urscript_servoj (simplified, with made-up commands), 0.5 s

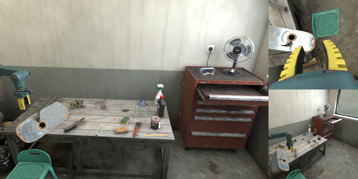R joints 12 -31 35 82 0 -86 -16, 238 -111 383, 0 0 -100, 7 -100 0, 53. Torso joints 529. Base. Camera 1079 -1239 1059, -2 91 -41, 100 3 1
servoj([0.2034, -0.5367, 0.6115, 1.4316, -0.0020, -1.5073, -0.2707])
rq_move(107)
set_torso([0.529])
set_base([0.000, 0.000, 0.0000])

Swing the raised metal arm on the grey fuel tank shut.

servoj([-0.0734, -0.7167, 0.6198, 1.5758, -0.0009, -1.4827, -0.3300])
rq_move(254)
